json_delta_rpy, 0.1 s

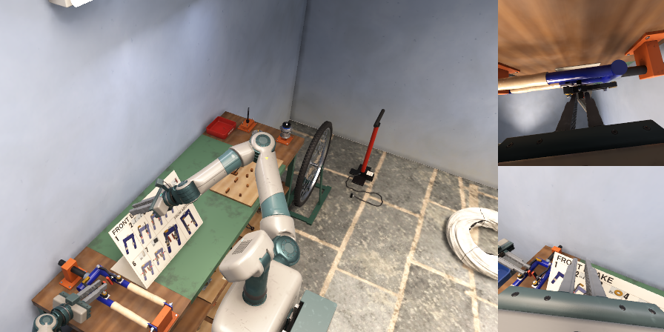R 663 -204 320, 79 25 -56, 30 -96 -1, 19. L 657 38 131, 2 -94 -33, 100 2 -1, 19. Base. Camera -188 642 1568, 31 -69 -66, -89 -46 6

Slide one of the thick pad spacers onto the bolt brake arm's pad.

{"left": {"position": {"x": 0.1, "y": 4.0, "z": 6.2}, "grip": 0.20}}
